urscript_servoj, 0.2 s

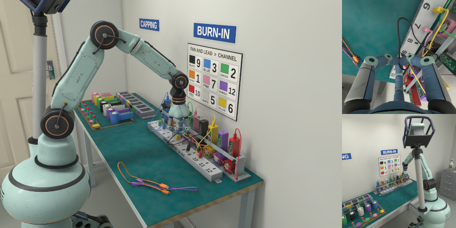R joints 13 17 103 4 48 -6, 453 -105 143, 3 0 -100, 99 -17 3, 0, tips 0 -6 135, 6 4 134, -5 3 135. Torso joints 208. Base. Camera -134 -1077 683, 45 81 -37, 87 -49 -1
servoj([0.2292, 0.2987, 1.7976, 0.0669, 0.8417, -0.0991])
rq_move(255)
set_thumb([0.000, -0.006, 0.135])
set_index([0.006, 0.004, 0.134])
set_middle([-0.005, 0.003, 0.135])
set_torso([0.208])
set_base([0.000, 0.000, 0.0000])

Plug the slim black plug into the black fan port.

servoj([0.2285, 0.2997, 1.7986, 0.0667, 0.8400, -0.0982])
set_thumb([0.000, 0.003, 0.128])
set_index([-0.004, -0.002, 0.126])
set_middle([0.006, -0.003, 0.127])
set_base([0.000, 0.000, 0.0001])
